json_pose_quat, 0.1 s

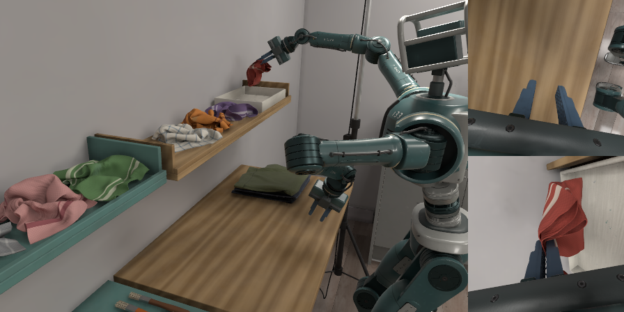R 704 -367 1330, 85 10 -52, -51 -5 -86, 4. L 323 77 886, 35 -25 -90, -93 1 -37, 31. Base. Camera 119 1266 1509, 37 -87 -33, -92 -40 1
{"right": {"position": [0.704, -0.367, 1.330], "rotation": [0.369, -0.649, 0.581, -0.324], "gripper": 0.004}, "left": {"position": [0.323, 0.077, 0.886], "rotation": [0.044, -0.669, 0.709, -0.219], "gripper": 0.031}, "base": [0.000, 0.000, 0.000]}

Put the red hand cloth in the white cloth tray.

{"right": {"position": [0.713, -0.368, 1.324], "rotation": [0.370, -0.649, 0.580, -0.325], "gripper": 0.000}, "left": {"position": [0.323, 0.077, 0.887]}}
